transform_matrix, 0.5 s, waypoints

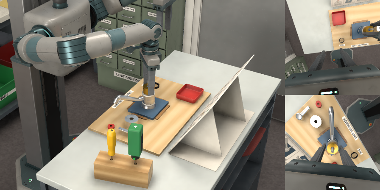R 554 -83 111, 0 0 -100, -71 70 0, 57. L 486 160 253, 0 0 -100, 1 -100 0, 63. Camera 1344 -1508 1150, -42 72 -55, 86 51 1
right matrix: -0.703 -0.711 0.000 0.554 -0.711 0.703 -0.002 -0.083 0.002 -0.001 -1.000 0.111; gripper: 0.057
left matrix: 1.000 0.010 -0.001 0.486 0.010 -1.000 0.004 0.160 0.000 -0.004 -1.000 0.253; gripper: 0.063

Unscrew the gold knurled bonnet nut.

right matrix: -0.881 0.473 0.002 0.553 0.473 0.881 0.003 -0.082 -0.001 0.003 -1.000 0.112
left matrix: 1.000 0.011 -0.001 0.486 0.011 -1.000 0.005 0.160 0.000 -0.005 -1.000 0.253
